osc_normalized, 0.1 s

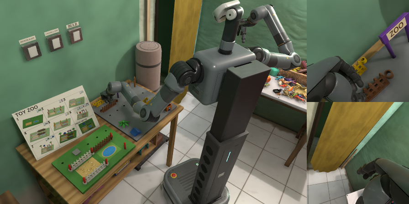R 359 -451 485, 0 -1 -100, 92 -39 0, 96, tips 17 -13 122, 29 106 123, 6 107 125, -18 107 121. L 572 460 75, 0 1 -100, -96 -30 -1, 10, tips 17 -35 123, 25 -61 124, 6 -62 124, -13 -41 66. Base. Camera -659 782 1107, 67 -38 -64, -47 -88 3

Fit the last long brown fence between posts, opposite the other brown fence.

[0.000, 0.000, 0.000, 0.000, 0.000, 0.000, -1.00, 0.000, 0.000, 0.000, 0.000, 0.000, 0.000, 0.000, 0.000, 0.000, 0.000, 0.000, 0.000, -0.002, 0.001, -0.026, 0.000, 0.000, 0.000, 0.86, 0.000, 0.000, 0.000, 0.000, 0.000, 0.000, 0.000, 0.007, 0.001, 0.000, 0.000, 0.000, 0.000, 0.000, 0.000]
